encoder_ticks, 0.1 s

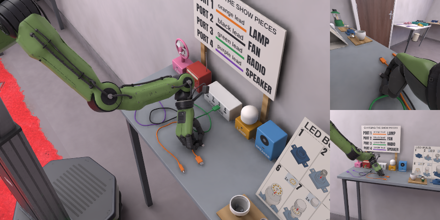R joints 8 39 63 -99 159, 316 -611 -4, 12 -45 -88, -97 -26 0, 4, tips 18 32 106, 18 59 107, 6 43 74, -10 40 66. Torso joints 818. Base. Camera -347 -1154 1127, 47 49 -74, 66 -75 -8
2140,2497,2768,924,3856,4,18,32,106,18,59,107,6,43,74,-10,40,66,818,0,0,2048

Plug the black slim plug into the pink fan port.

2135,2502,2786,906,3855,0,18,40,102,19,52,103,6,43,72,-10,40,63,818,0,0,2048
